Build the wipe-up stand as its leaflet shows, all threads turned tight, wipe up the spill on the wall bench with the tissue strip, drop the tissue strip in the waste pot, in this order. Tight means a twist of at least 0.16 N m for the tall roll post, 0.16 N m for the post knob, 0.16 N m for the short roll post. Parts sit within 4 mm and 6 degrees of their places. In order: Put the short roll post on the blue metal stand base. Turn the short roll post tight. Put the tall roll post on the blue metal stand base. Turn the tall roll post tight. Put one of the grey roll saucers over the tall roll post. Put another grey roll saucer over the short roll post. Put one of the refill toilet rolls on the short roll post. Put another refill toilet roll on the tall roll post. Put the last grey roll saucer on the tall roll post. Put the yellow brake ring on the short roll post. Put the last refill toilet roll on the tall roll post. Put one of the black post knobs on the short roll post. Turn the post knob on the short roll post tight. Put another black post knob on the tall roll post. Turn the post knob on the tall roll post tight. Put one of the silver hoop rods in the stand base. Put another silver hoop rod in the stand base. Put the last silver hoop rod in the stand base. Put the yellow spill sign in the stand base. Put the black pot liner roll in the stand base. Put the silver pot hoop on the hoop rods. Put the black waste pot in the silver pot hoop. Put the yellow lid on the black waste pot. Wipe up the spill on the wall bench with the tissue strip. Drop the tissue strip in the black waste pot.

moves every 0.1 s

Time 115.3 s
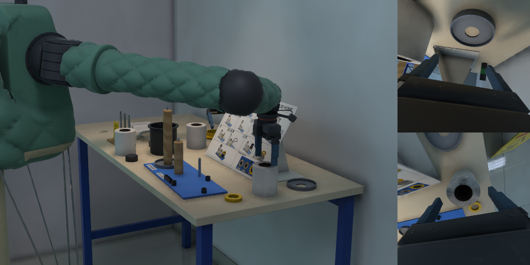C514 R558646739500600500534500406108e524565619 L533655891519568429596501526110e407582885

L501519499501492499500
L500511499500495500500e509518487
hold
L498502499500499500500
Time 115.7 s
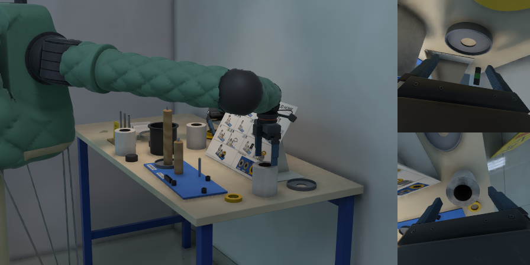C514 R558646739500600500534500406108e524565619 L533662891525568431594501534110e405587885

hold
L498498500
hold
hold
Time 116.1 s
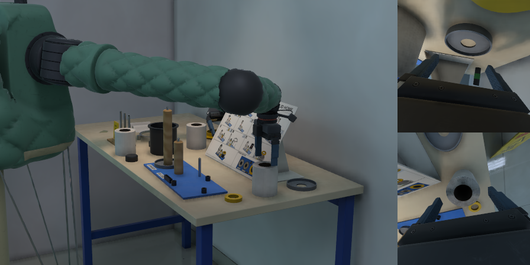C514 R558646739500600500534500406108e524565619 L533662891525568431594500535110e405587885

hold
hold
hold
L498511501
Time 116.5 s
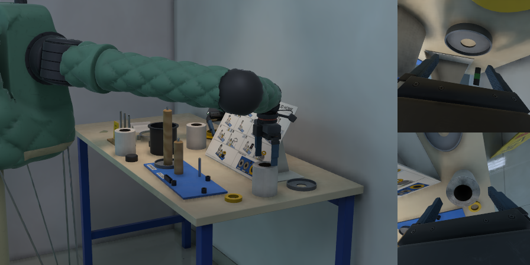C514 R558646739500600500534500406108e524565619 L534662891525568431594500535110e405587885

L498523502
L498526501
L498517499
L497507499
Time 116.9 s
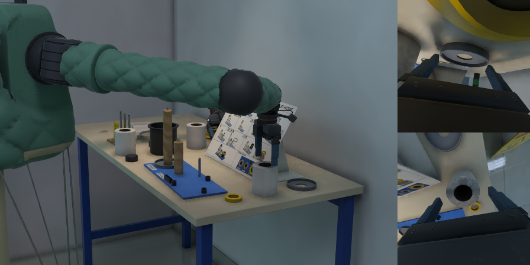C514 R558646739500600500534500406108e524565619 L534671892525568431594500535110e408593881

hold
hold
L498498500500500500460
L498499500500500500460
